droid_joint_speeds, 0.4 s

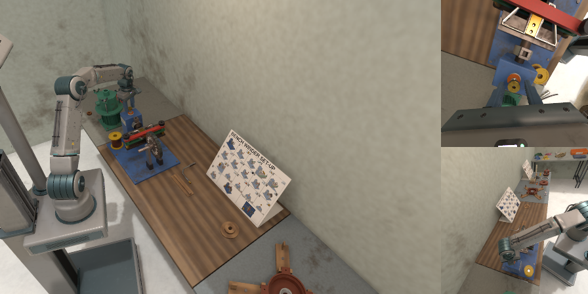R joints -76 40 -26 74 18 69 94, 355 525 1066, 0 0 -100, -71 -70 0, 42. Torso joints 559. Base. Camera 325 -854 2033, 30 67 -68, 94 -33 9

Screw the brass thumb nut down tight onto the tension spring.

[0.25, -0.06, 0.44, -0.01, -0.30, -0.04, -1.67, 0.83, 0.000, 0.000, 0.000, 0.000]
